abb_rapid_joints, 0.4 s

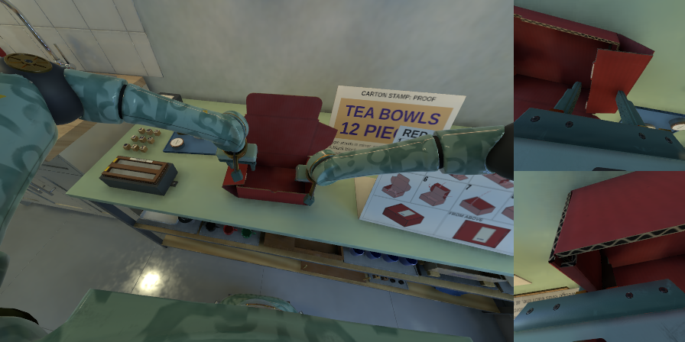R joints 98 27 -124 102 64 -66 117, 540 -140 25, 48 -2 -88, 3 100 0, 9. L joints 106 24 -118 101 92 -68 101, 524 94 88, 30 -4 -95, 4 100 -3, 64. Torso joints 309. Base. Head 6 52. Camera 152 8 539, 62 6 -78, 10 -100 0
T_ROB_R: MoveAbsJ [97.7,27.2,-124.2,101.9,64.5,-65.8,116.8], vmax, fine, tool0;
T_ROB_R: g_MoveTo 9.3;
T_ROB_L: MoveAbsJ [105.6,24.1,-118.4,101.3,91.7,-68.5,101.0], vmax, fine, tool0;
T_ROB_L: g_MoveTo 63.7;
Set_torso [309.4];
Set_base [0.0,0.0,0.0];
Set_head [5.7,51.6];

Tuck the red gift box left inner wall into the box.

T_ROB_R: MoveAbsJ [96.8,27.0,-124.4,101.3,63.1,-65.6,117.3], vmax, fine, tool0;
T_ROB_R: g_MoveTo 7.5;
T_ROB_L: MoveAbsJ [102.2,32.1,-114.1,101.7,92.4,-59.0,88.1], vmax, fine, tool0;
T_ROB_L: g_MoveTo 55.3;
Set_base [-0.1,0.1,0.0];
Set_head [5.6,51.6];
